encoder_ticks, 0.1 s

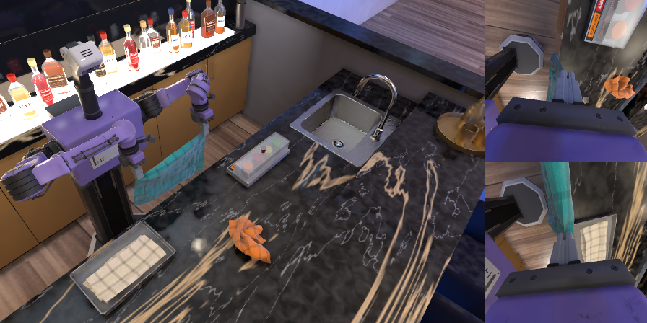R joints 128 27 88 122 84 104 -28, 324 -16 230, 17 0 -99, 99 -1 17, 2. L joints 124 96 91 137 54 139 81, 326 338 230, 18 0 -98, 98 0 18, 2. Torso joints 803. Base. Camera 1121 -455 1261, -40 55 -73, 75 65 8
3505,2356,3048,3441,3009,3231,1726,2,3457,3136,3088,3611,2663,3631,2973,2,803,0,0,2048

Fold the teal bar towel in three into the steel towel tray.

3496,2349,3012,3379,2994,3231,1660,1,3440,3066,3059,3536,2669,3587,2988,0,803,0,0,2048
